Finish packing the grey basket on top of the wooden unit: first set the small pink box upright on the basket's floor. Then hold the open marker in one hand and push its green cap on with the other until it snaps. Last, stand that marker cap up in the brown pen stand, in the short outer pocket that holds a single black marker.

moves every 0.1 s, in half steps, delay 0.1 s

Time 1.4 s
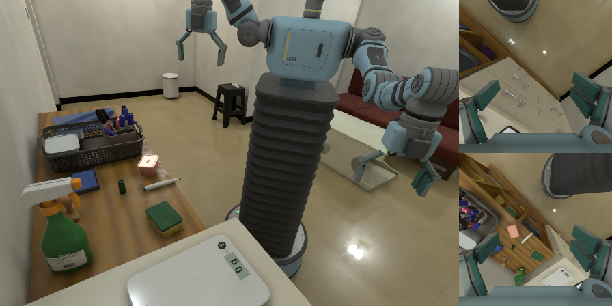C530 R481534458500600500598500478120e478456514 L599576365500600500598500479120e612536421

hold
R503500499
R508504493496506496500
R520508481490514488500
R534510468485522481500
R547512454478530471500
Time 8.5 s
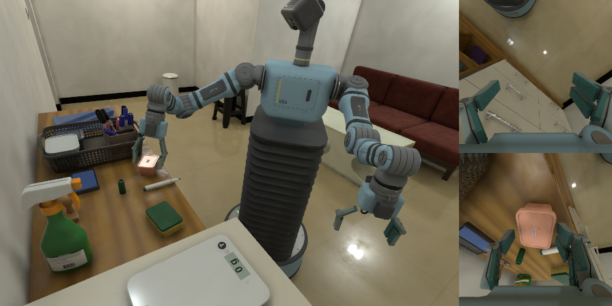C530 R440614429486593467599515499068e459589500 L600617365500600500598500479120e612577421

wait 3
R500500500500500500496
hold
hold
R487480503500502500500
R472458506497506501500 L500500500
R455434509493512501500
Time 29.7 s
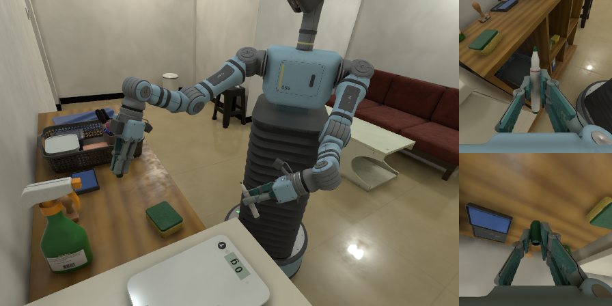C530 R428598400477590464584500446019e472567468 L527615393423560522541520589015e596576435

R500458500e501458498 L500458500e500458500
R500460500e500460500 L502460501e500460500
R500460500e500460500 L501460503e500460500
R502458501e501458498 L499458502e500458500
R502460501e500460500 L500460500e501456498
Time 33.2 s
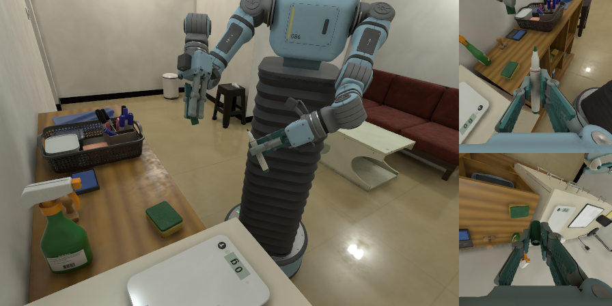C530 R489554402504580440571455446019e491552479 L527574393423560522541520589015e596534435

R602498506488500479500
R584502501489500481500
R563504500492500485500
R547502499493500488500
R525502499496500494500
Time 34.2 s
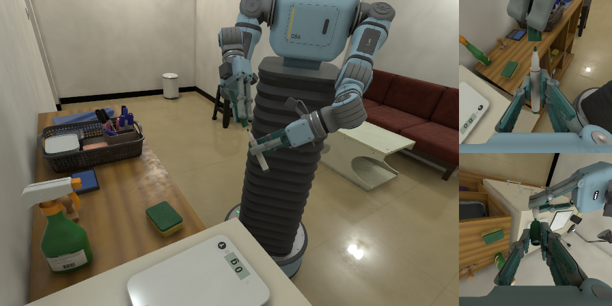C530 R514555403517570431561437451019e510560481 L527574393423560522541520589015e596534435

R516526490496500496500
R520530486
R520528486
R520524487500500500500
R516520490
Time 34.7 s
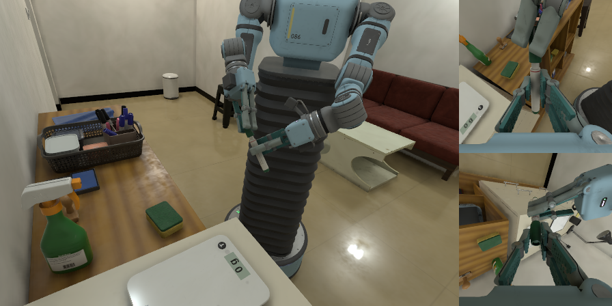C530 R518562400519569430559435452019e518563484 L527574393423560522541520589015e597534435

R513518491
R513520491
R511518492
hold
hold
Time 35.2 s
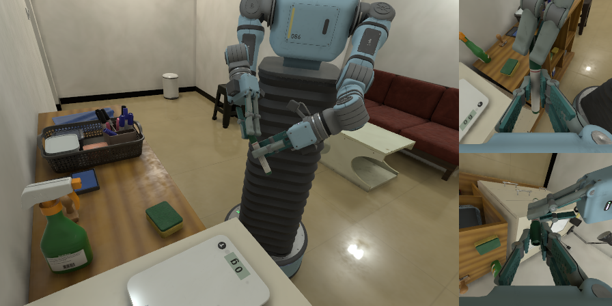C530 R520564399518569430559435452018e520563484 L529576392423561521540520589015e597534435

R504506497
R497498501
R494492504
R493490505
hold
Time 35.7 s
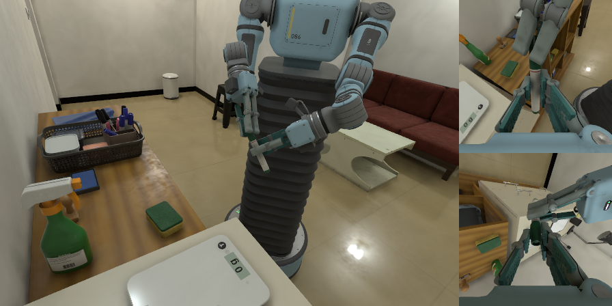C530 R519562399518569430560436452018e519563484 L527574393423560522541520589015e597534435

R499496502
hold
hold
L500500500
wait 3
L502500501500500500535
hold
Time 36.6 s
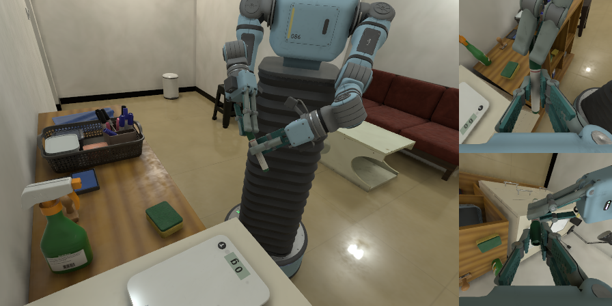C530 R518562400518569430560436452018e518563484 L527574393423560522541520589015e596534435

hold
hold
hold
hold
R493498505503502499500 L504496500
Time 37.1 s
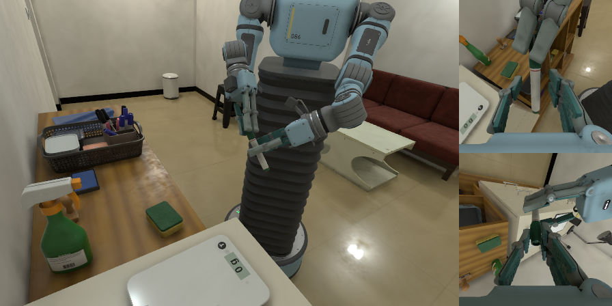C530 R518562400519569430559435452018e517563484 L527574393423560522541520589050e596534435

R475494514507506499500 L515490496
R450490529513514500500 L526482493
R422490542520522501500 L533474492
R401492551522528504500 L533472492
R387496558523534507500 L528476494
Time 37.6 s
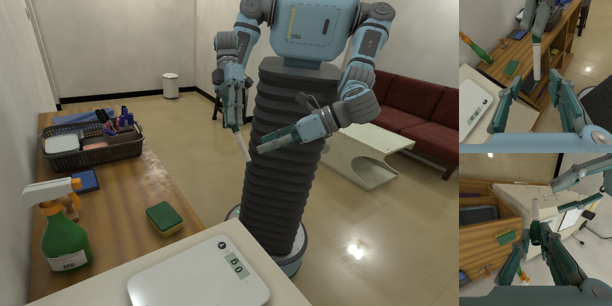C530 R502560409508578438551443435018e500559485 L534569391423560522541520589050e600536435

R384500559522538509500 L520486496
R381502560522540509500 L510494498
R380502561522540509500 L503498499
R383502561522538509500
R382502562522538509500
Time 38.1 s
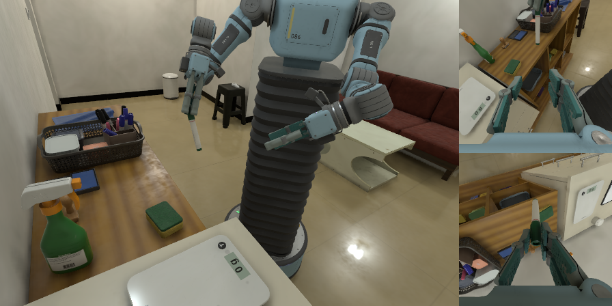C530 R471560425484588456527461412018e474547497 L537567390423560522541520589050e601536434

R385502561521538508500
R384500563521538508500
R386500564521538508500
R386502564519540507500
R389502563517538506500
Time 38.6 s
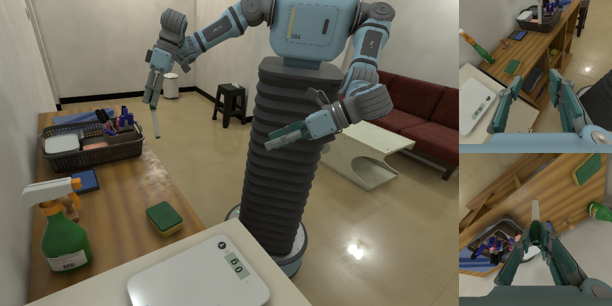C530 R443561440470593479499478403018e461534506 L537567390423560522541520589050e602536434

R388500565518538504500
R388500565516538503500
R391502562514538503500
R395504560513536504500
R407506552513530506500
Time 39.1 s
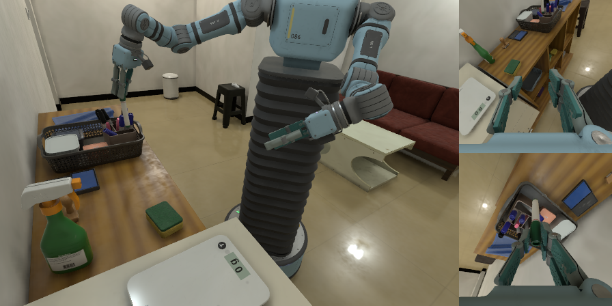C530 R410562458468594506462493408018e456524506 L537567390423560522541520589050e602536434

R422512542510524507500
R437516529510520507500
R450518520508514506500
R467514513505508507500
R484506505
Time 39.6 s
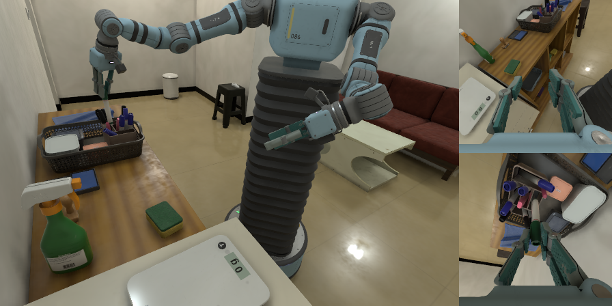C530 R393566466467593519447498415018e457522495 L537567390423560522541520589050e601536434

hold
hold
R503518499500506500500
R504538496500510500500
R504556496500508500500
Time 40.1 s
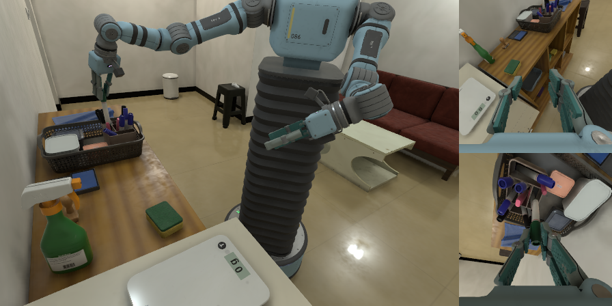C530 R393570466467592520444498417018e458523493 L537567390423560522541520589050e601536434

R504566497
R504568497
R502564496
R502546496
R502530496
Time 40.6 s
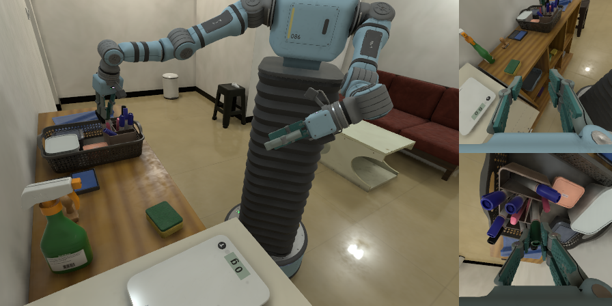C530 R394586465468592521442498419018e461526489 L537567390423560522541520589050e601536434

R503522499
R503518499
hold
R500502500
hold
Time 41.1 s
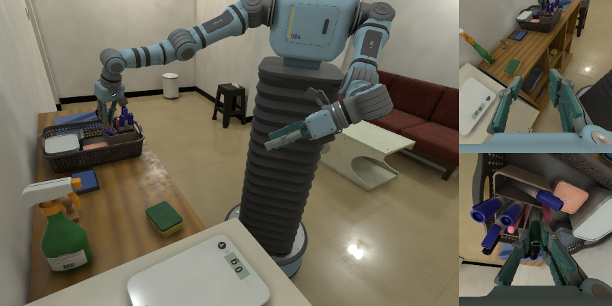C530 R394591465467592521442498418018e462526486 L537567390423560522541520589050e601536434

hold
R500498500500500500510
R500498500500500500509
hold
hold
R502498501
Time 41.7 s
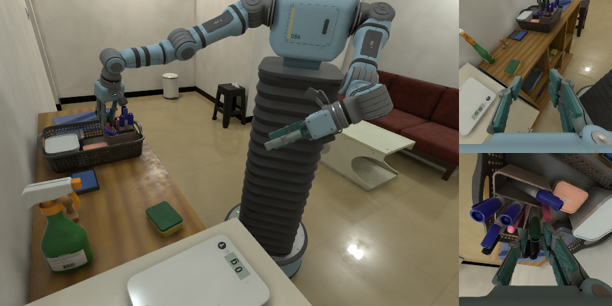C530 R394591465467592521442498418028e462526486 L537567390423560522541520589050e601536434

R501482503
R501462503
R504444504
R506432505
R508424506
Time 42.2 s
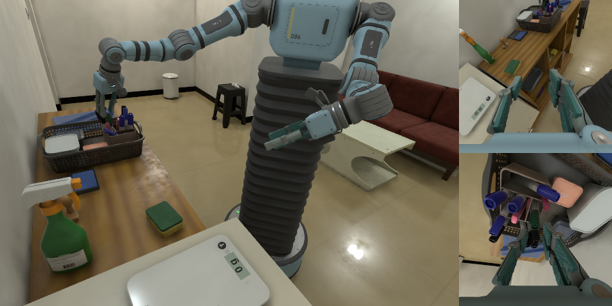C530 R394582466467592520443497418028e461527491 L537567390423560522541520589050e601536434

R511420505
R509434504
R505456503
R504478502
hold
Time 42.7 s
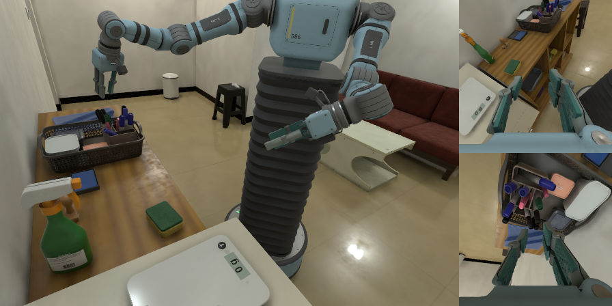C530 R396565467467592520443497418028e457523497 L537567390423560522541520589050e601536434

hold
hold
hold
hold
hold
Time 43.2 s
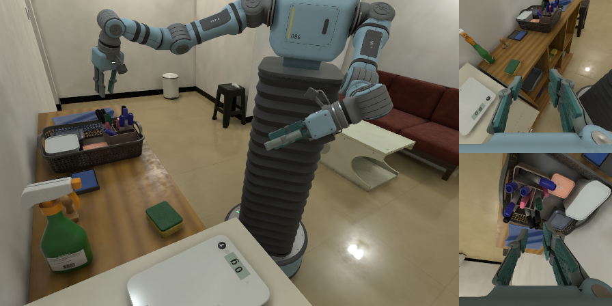C530 R396565467467592521442498418028e457523497 L537567390423560522541520589050e601536434

hold
hold
hold
hold
hold
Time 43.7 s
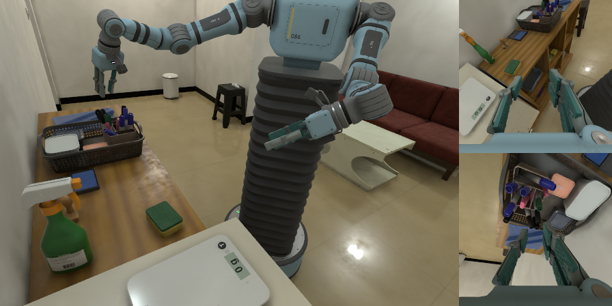C530 R396565467467592521442498418028e457523497 L537567390423560522541520589050e601536434

hold
hold
hold
hold
hold
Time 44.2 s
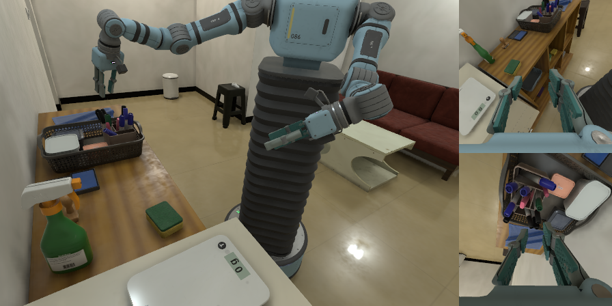C530 R396565467467592521442498418028e457523497 L537567390423560522541520589050e601536434

done
